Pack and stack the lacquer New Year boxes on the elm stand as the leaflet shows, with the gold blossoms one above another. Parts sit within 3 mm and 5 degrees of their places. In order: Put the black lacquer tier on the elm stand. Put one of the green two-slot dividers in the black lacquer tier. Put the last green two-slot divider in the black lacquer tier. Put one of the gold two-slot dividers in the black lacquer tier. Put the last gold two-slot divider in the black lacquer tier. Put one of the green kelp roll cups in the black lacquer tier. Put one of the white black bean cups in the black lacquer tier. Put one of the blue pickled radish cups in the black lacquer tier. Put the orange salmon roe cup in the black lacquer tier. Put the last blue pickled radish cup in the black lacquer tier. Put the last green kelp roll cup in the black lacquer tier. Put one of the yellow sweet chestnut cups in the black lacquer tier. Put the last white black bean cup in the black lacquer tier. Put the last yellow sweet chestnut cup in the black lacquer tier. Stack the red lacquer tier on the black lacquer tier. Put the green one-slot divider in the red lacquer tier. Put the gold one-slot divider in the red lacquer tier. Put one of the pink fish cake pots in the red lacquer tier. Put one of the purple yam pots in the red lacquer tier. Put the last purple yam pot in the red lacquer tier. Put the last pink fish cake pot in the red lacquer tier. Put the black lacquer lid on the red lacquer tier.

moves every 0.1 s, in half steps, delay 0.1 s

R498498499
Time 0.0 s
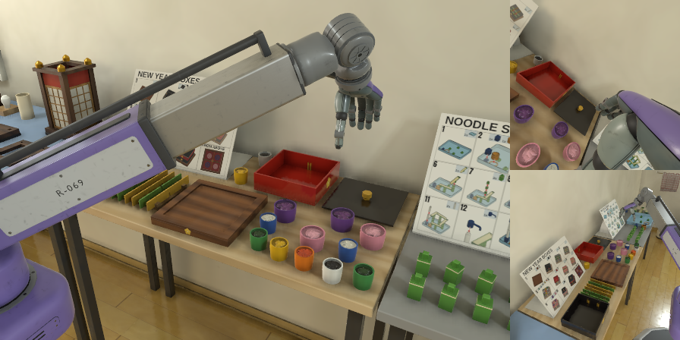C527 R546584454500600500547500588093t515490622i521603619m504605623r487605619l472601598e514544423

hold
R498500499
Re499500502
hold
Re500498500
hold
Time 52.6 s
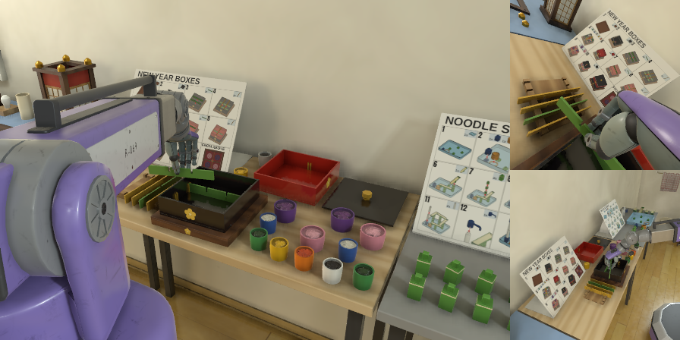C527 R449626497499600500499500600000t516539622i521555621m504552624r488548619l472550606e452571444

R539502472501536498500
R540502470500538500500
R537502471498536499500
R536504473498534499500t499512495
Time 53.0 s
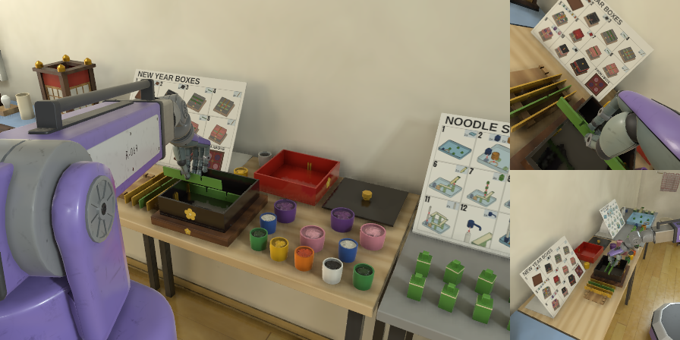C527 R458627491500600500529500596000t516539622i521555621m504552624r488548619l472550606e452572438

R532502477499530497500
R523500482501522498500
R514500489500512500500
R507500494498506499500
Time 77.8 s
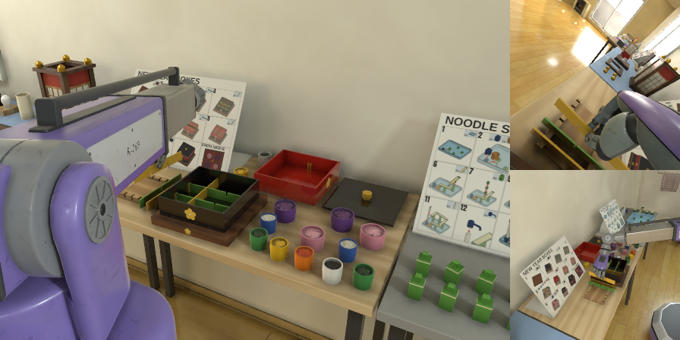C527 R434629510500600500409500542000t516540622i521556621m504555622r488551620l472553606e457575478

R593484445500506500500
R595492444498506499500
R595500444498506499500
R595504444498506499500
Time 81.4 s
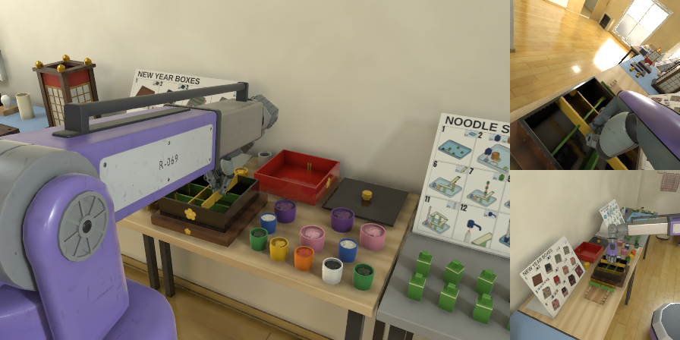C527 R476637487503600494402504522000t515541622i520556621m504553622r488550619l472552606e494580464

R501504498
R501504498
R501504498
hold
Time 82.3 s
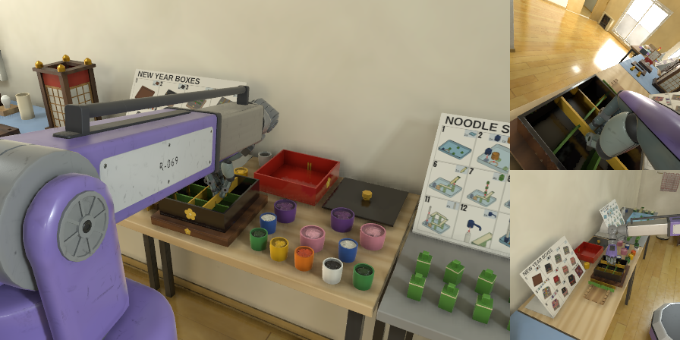C527 R476639487503600493403504522000t515541622i520556621m504553622r488550619l472552606e494582464

R501506498
R499502497t499520490i500486495m501497499
R498500499
R498500499
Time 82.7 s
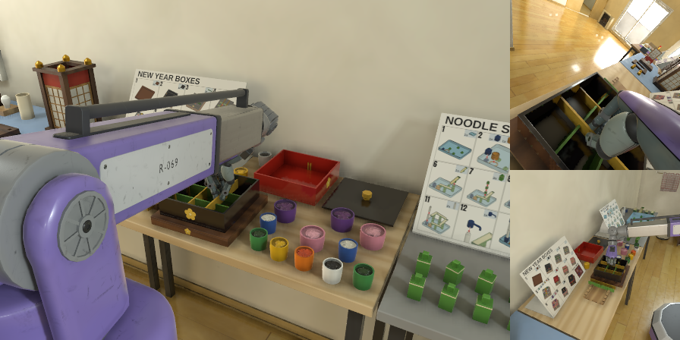C527 R476641487503600494403505523000t515541622i520556621m504554622r488550619l472552606e494584464

R498500499
R501502498
R502506496
R502508496
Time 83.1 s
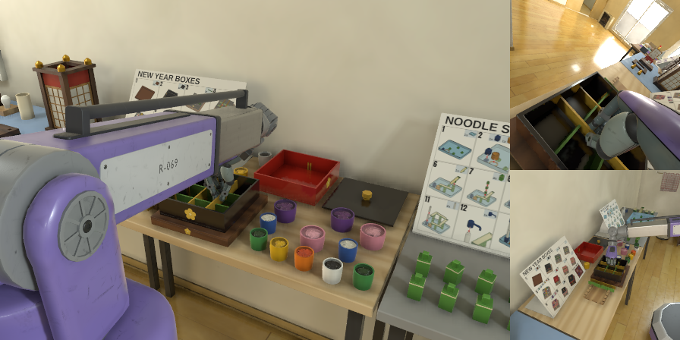C527 R476641487503600494403505523000t515541622i520556621m504554622r488550619l472552606e494584464

R501508498
R501506498
R501504498
R501502498
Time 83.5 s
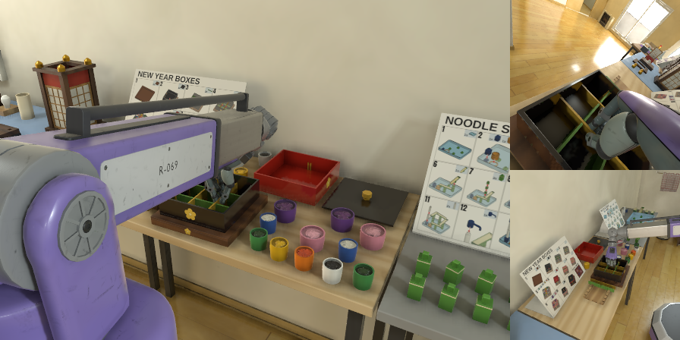C527 R476643487503600494403505523000t515541622i520556621m504554622r488550619l472552606e494586464

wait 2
Rt499510496i500493498m500498499r500499500
Rt501500500i500501500m499500500r500501500
Rt500499500m500501500l500501500
Rr500501500
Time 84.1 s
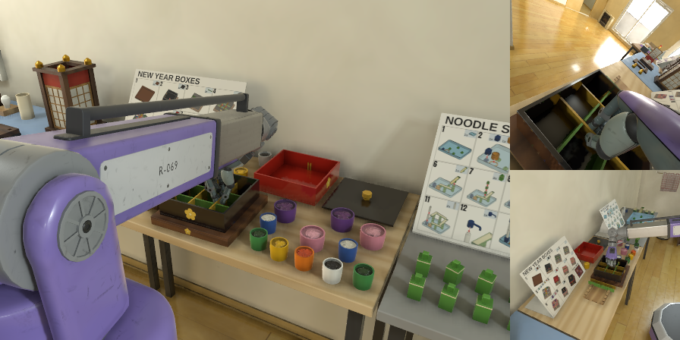C527 R476644487503600494403505523000t515540622i521556621m504554622r487550619l472552606e494586464

Rt499500499i500501500m501501500r500501500l500502500
Rt499499499i500501500m500502500r500502500
Rt499495500i500505501m500505500r500505500l500506501
Rt500493500i500506501m500506500r500510501l500510501
Rt500495500i500504501m500505500r500507500l501514501
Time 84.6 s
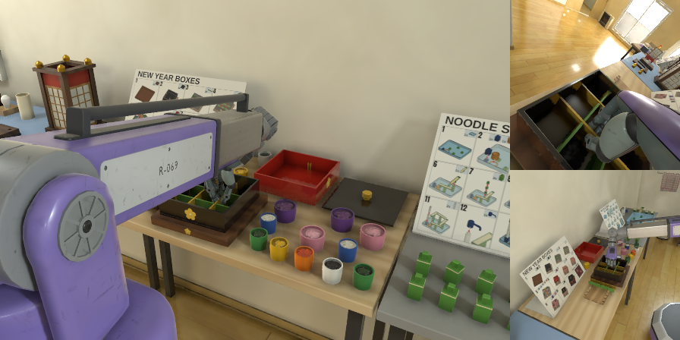C527 R476644487503600494403505523006t515537622i520559622m504557623r487553619l472553606e494586464

Rt500498500i500501500r500506500l501513501
R501492498l501511501
R499476497l500508501
R499456497l500502500
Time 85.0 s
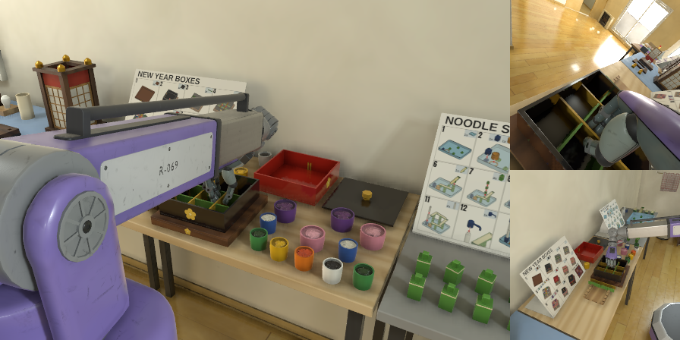C527 R476643487503600494403505523015t515533622i521563623m504562623r487562619l473567608e494586464

R501442498l499496500
R501442498
R501448498l500496500
R501466498
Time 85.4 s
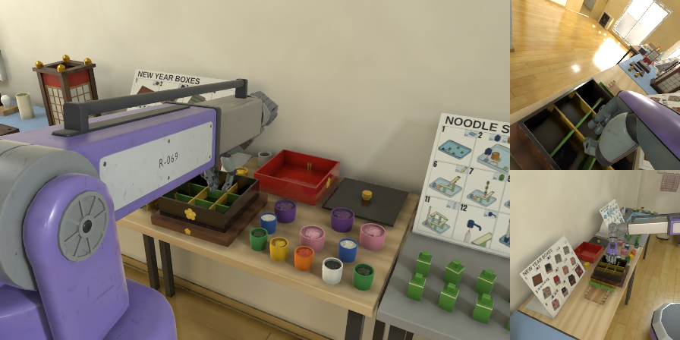C527 R476633487504600494403505523014t515533622i521562622m504562623r487562619l472567608e494577464

R501484498
hold
R501498498
hold
Rt500499500i500502500
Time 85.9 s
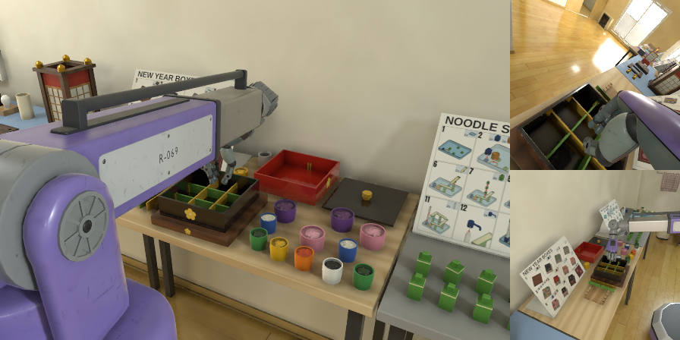C527 R476629487503600494403505523014t515533622i521562622m504562623r487562619l473565608e494573464

Rt500490502i500512501m500495497r500497499l500499500
Rt500475503i498527500m501485487r501486491l503490497
Rt500464501i496534497m501479474r503475476l507476486
Rt501470499i496528495m501482472r503477468l509471471
Rt500480497i498516496m500490481r503485473l505481470
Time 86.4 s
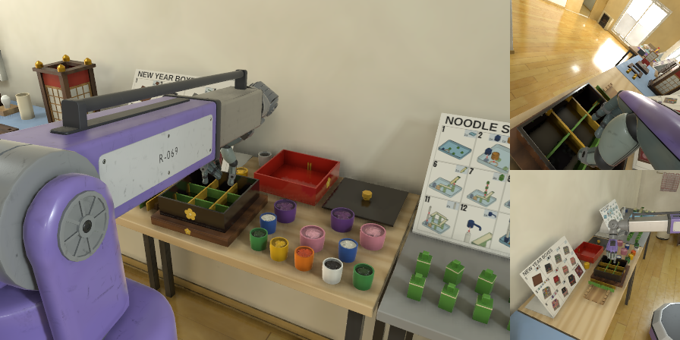C527 R476629487503600494403505523042t515510625i519587623m505547610r489548610l476553604e494573464

Ri498507498m501496489r501494485l503491480
Rm501498494
Rr500499497l502499497
Rr500499497l501500498 B501503500
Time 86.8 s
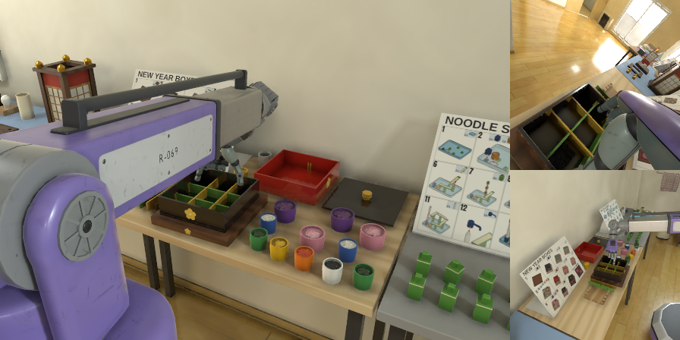C527 R476629487503600494403505523064t515491622i516603619m506537589r491533583l481533575e494573464

Rr500499497 B502512500
Rr500499497l501500499 B504524500
Rl501500499 B507536500
B509546500
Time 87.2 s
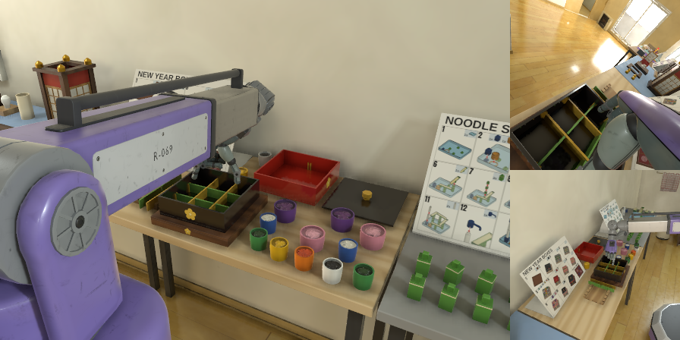C527 R474629488503600494403504523064t515491622i515603618m506536587r491532581l482532573e490573467

Rr500500498l500500499 B510554500
B511560500
B512564500
Rl501501499 B512565500
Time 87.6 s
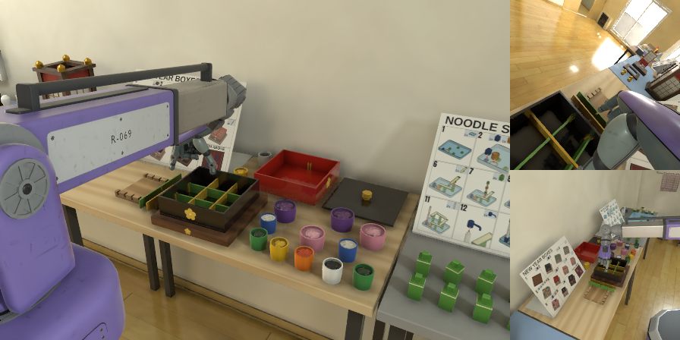C527 R454629504503600494403505523064t515491622i515603618m506536587r491532579l481532571e472573481

B511562500
B510556500
B509548500
B507539500
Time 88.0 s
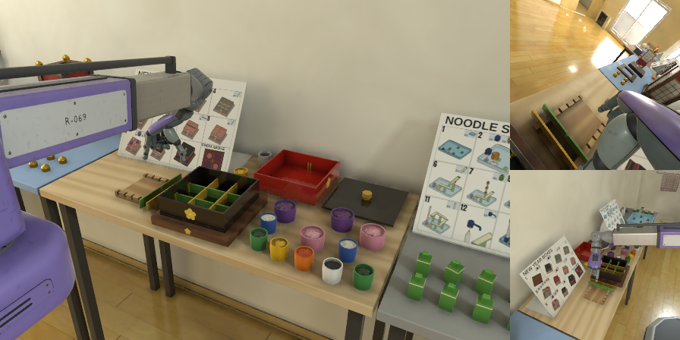C527 R433629520504600494403505523064t515491622i515603618m506536587r491532578l482533570e451573497

B505528500
B503515500
hold
hold
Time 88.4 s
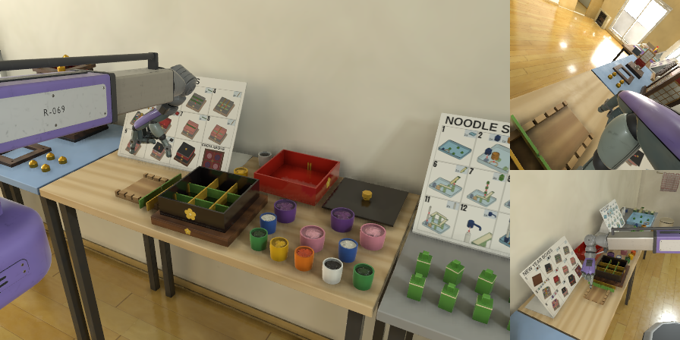C527 R423629528504600494403505523064t515491622i515603618m506536587r491532578l482533570e442573505

hold
hold
R510490487t500502500i500498501
R528482473502498501500t500505500i500495502
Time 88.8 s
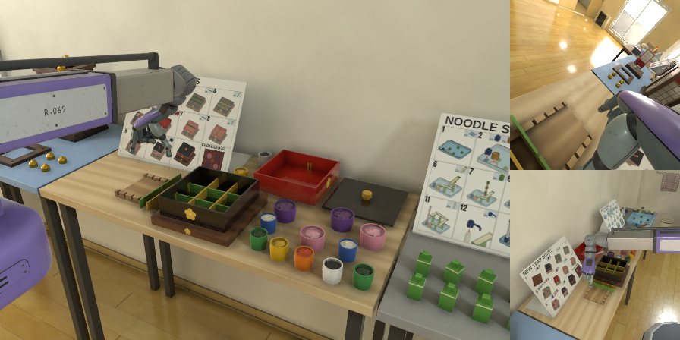C527 R424629528503600494403505523064t515491622i515603618m506536587r491532578l482533570e442573505

R547482453t500508500i500492502
R564486437501496503500t500510500i499491503
R576490424501496503500t500511500i499491502
R581494422501496503500t500511500i500493502
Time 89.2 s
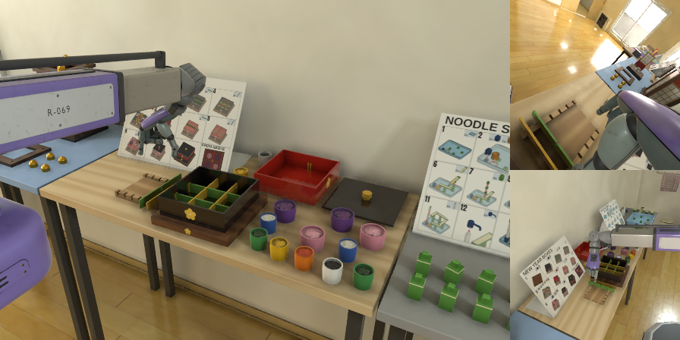C527 R430626521503600495402504522055t515497622i515597620m507536587r491532578l482533570e449571497

R582496421502496501500t500511500i500492501
R582498421502494501500i500495501
R583500419501494503500i500496501
R584500420501496503500t500498500i500496501
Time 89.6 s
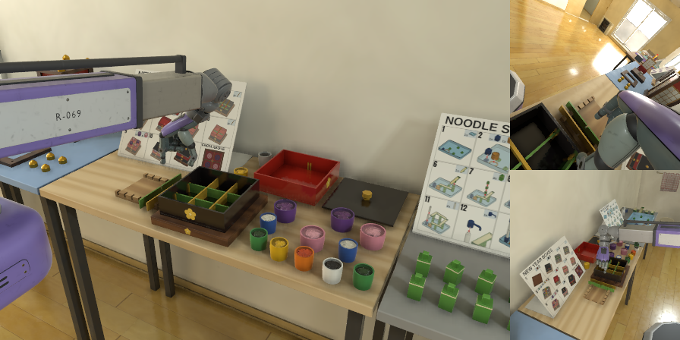C527 R447625506501600497402502519037t515510622i515587622m507536587r491532578l482533570e464571483

R582502421501496503500t500498500
R582502421t500499500
R584504421500496500500t500501500i500498500
R584506421502494501500t501514498i501486500m500499497r500499497l501499498
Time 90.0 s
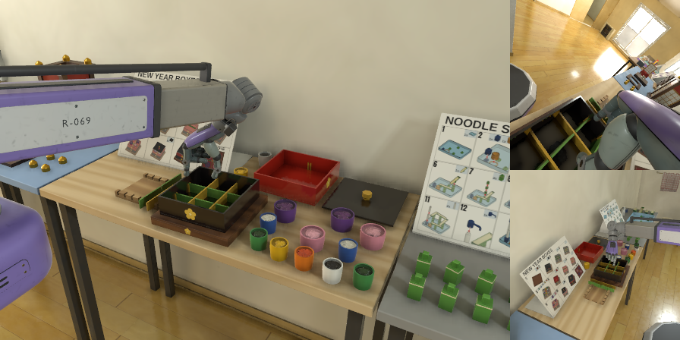C527 R466626488499600499401499516034t515511622i515582623m507536587r491532578l482533570e479572469

R582510421501494503500t500502500i499500500m499500500r500500499l500500501
R582512421501496503500t501510499i501493500m500499499r500499498l501500499
R582516421499496502500t500499501i500503500m500501501r500500501l500501502
R581520422500494500500t500496500i500505500
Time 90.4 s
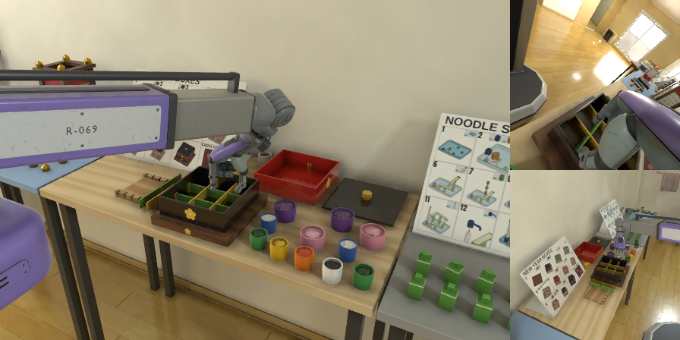C527 R483628472497600500401497513024t515518622i515577623m506536586r491531577l482532570e494574455

R573532430500494500500
R565542439
R542544460500498500500t500498500l501500500
R522538479
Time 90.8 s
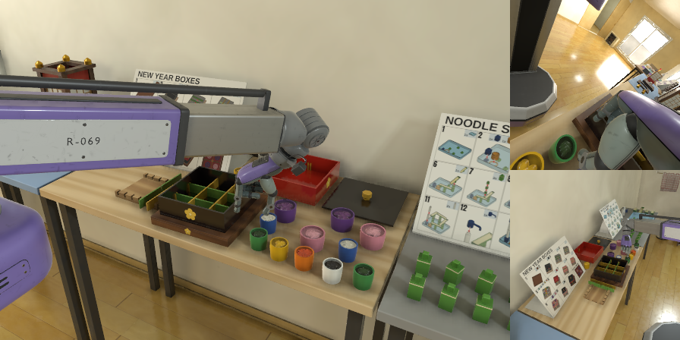C527 R497633459496600501401495510029t515515622i515581623m506537586r491531578l481533571e508580444

R508522493
R502508496
hold
hold
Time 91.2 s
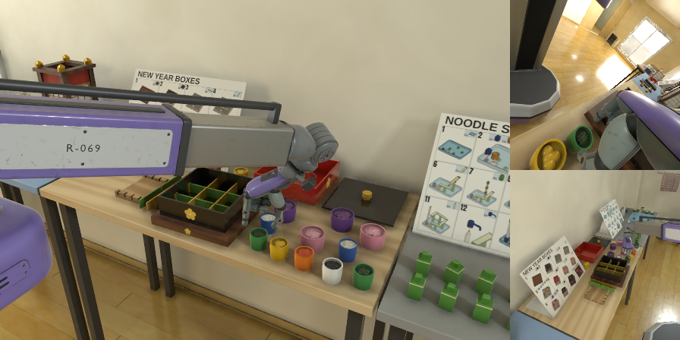C527 R501640455495600501401495509031t515514622i515581623m506537587r491531578l482532570e511585442

hold
hold
hold
R497500501
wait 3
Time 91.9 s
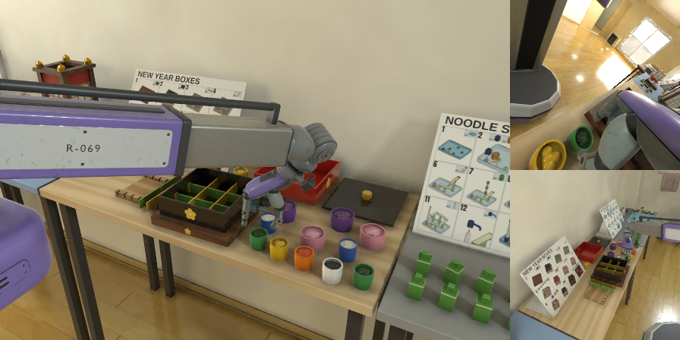C527 R501640455496600501400496509031t515514622i515582623m506537587r491531578l482532570e510585442

R498512499
R498526499
R501532498
R501528498
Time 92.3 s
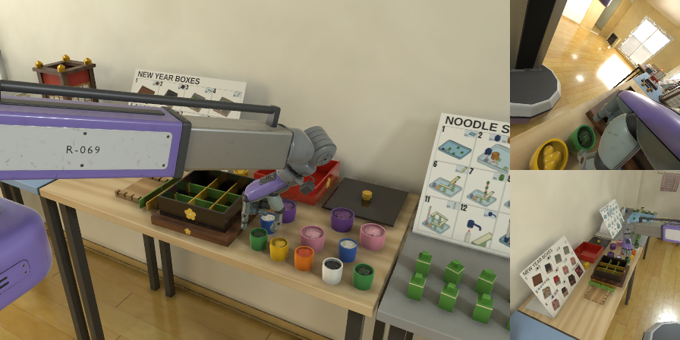C527 R501643455496600501400496509031t515514622i515582623m506537587r491531578l482532570e510587442

hold
R498504499
hold
hold
Rt500503500
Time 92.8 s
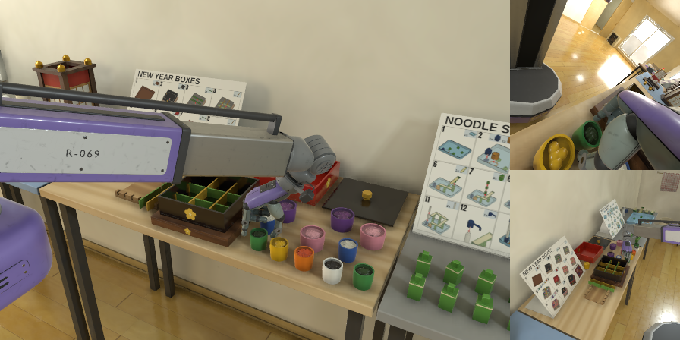C527 R501647455496600501400496509031t515514622i515582623m506537587r491531578l482532570e511591442

Rt500505500i500497500
Ri500493500
Ri500492500
Ri500499500
Ri500499500
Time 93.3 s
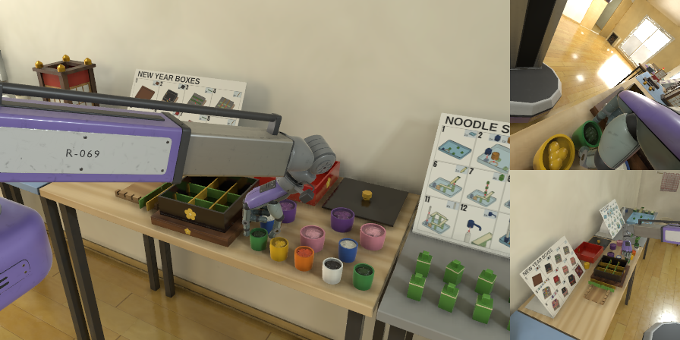C527 R501647455496600501400496509023t515518622i515575623m506537587r491531578l482532570e511591442

Rt500501500i500498500
Rt500502500
R501488498i500496500
R500470500t500507499i500490499m500499498r500499498l501500499
R495444502500498500500t500509498i501488498m500498496r500499496l501499496
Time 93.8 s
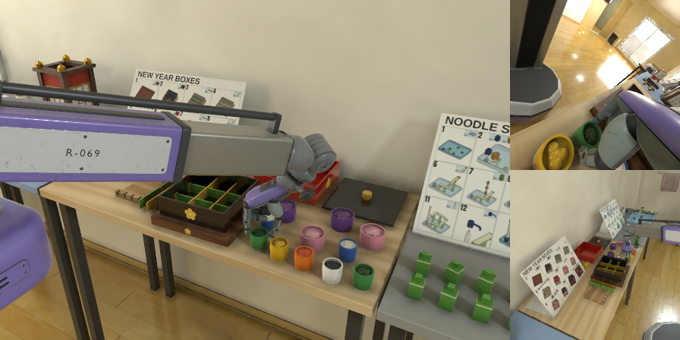C527 R501646455496600501400496509022t515519622i515574623m506537587r491531578l482532570e511590442

R487418505t500506499i500492499m500498496
R472410514500494500500t500505499i500496500m500498496r500499496l501499496
R454414525499488502500t501508499i501494500m500498496r500499496l501500497
R435434537499484502500i501492499m500499496r500499496l501500496
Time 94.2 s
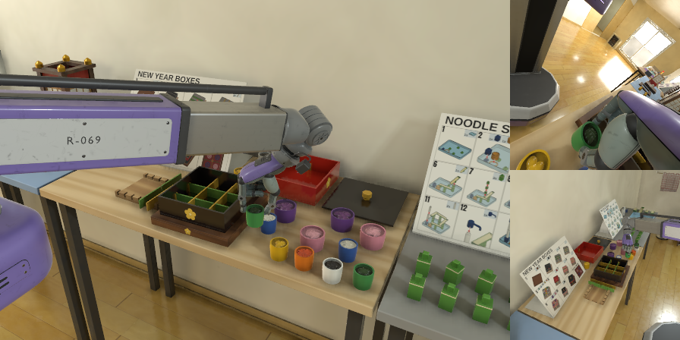C527 R497629457496600501400496506020t515519622i515572623m506534582r492530574l482531566e508577444

R418456546500482500500t500506499i501493499m500499496r500499496
R406476552500478500500t500505499i501495499m500499497r500499496
R402492557499476502500t500504499i501497499m500500499r500500498l501500501
R402502557501478503500t500503499i500497500m500501501r500501500l500500502
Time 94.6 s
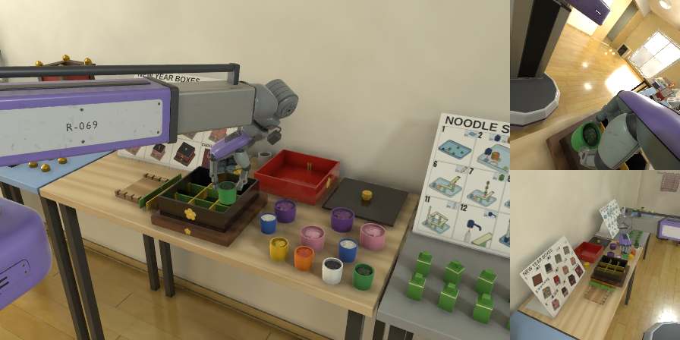C527 R482621465496600500400496493019t515518622i515571623m507533578r492529570l483531562e493569454

R403508555501478503500t500509498i500493499
R406512552502478501500t501513497i501487498m500500499r500500497l501500500
R408516553502478501500m500499496r500499496l501500497
R421514543502482501500t501512498r500499496l501500496
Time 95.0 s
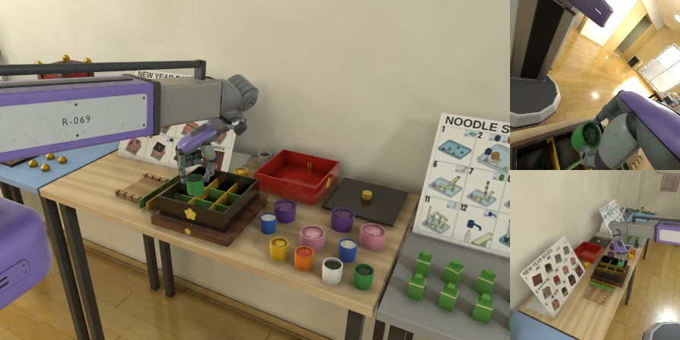C527 R462623477496600499403496477019t515519622i515571623m507534578r492530571l483531563e475570468

R444510532501488503500t501513497m500499496r500499496l501500497
R468504518501492503500m500499496r500500496l501500497
R485502509m500499496
Rt500509498i501491499m500500497r500500497
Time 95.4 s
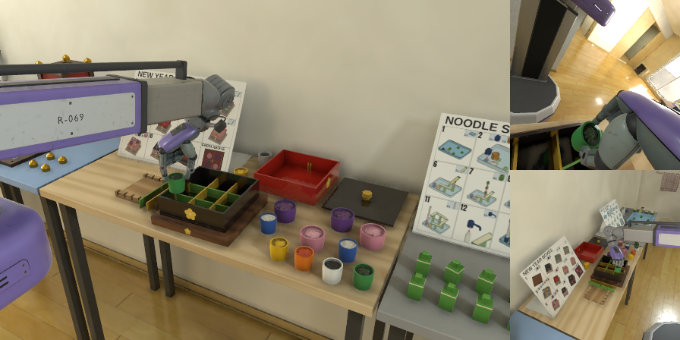C527 R449625485496600499406495467018t515519622i515571623m507532572r492529566l483531558e463572477

R499498497t500506499i501495499m500501500r499501498l500500501
Rm500501503r499501500l500500503
R501498498m500500504r499501502l501500504
Ri500493499m500500504l501500504
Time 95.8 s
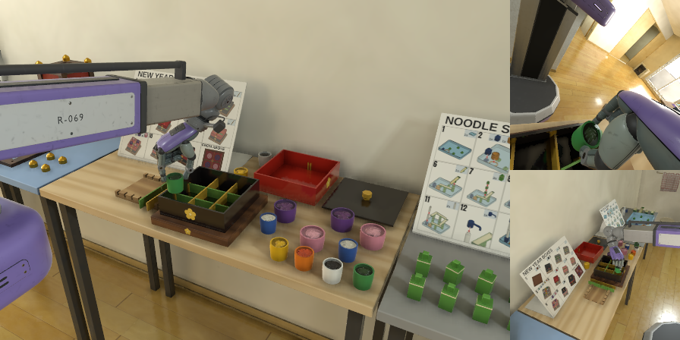C527 R449625485495600499406495467018t515519622i515572623m507533573r492529565l483531558e463572477

Rt501507499i501491500m500500502l501500502
Rt501509498i501490499m500500499r500500498l501500500
Rt501510498i502489499m500500497r500500496l501500499
R502498496t500505499i500495499m500500498
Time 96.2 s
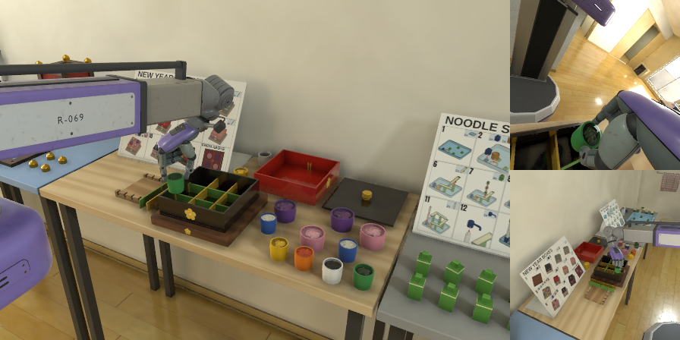C527 R449626485495600499406495467018t515519622i515571623m507533575r492530568l483531560e463572477

Rt500504500m500500501r500500499l501500502
Rm500500503r500500502l501500503
Rt500505500m500500504l500500504
R500502500t501507499r499500501
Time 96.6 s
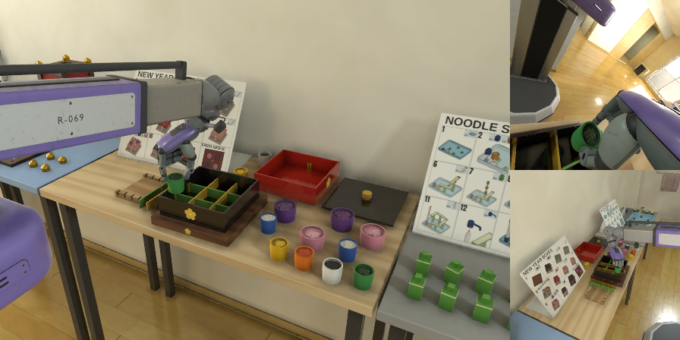C527 R449625484495600499406495467019t515518622i515571623m507533575r492529568l483531560e463572477

R498516499499500497500
R498534499500500496500
R499546497i501494500
R499550497499500497500t500507499
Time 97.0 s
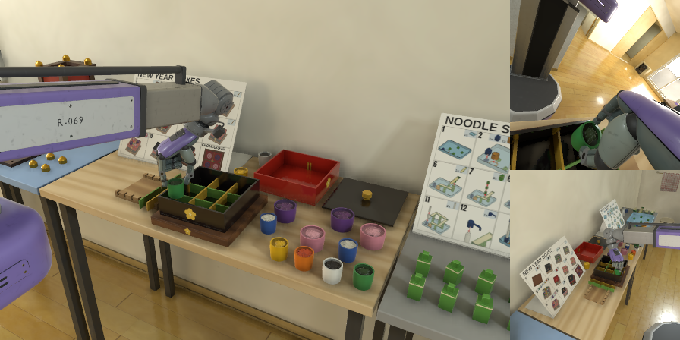C527 R449629485497600499406496467019t515519622i515572623m507533577r492529569l482530562e462575477

R501544498t500508498i501491499m500500499r500500498l501501500
R501536498t500506499i501492499m500500498r500500497l501501499
R501520498t500505499i500494499r500500498
Rt500505499i500496499m500501500l501500501
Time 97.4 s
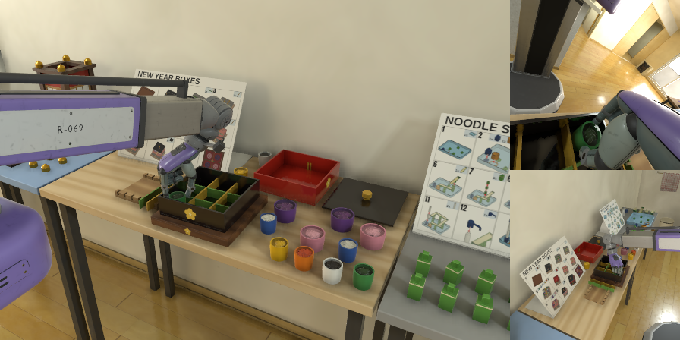C527 R449640484498600498406497467018t515519622i515571623m507533576r492530568l482531561e462583478

Rt500504499m500500502r500500501l501500503
Rt501506499
Rt500504499i500497500m500500501l501500502
R498500499502502501500t500501500i500499500m500500499r500500499l500500499
R498500499502504501500t500499500i500501500
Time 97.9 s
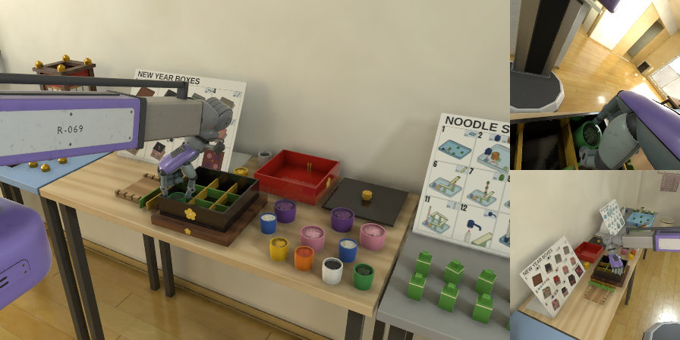C527 R449640484498600498406497467019t515518622i515572623m507533577r492530570l483531562e462584477

R501498498500506500500
R501498498500506500500t500499500i500501500r500500499
R503498499t500499500i500501500
R504494500t500497500i500503500
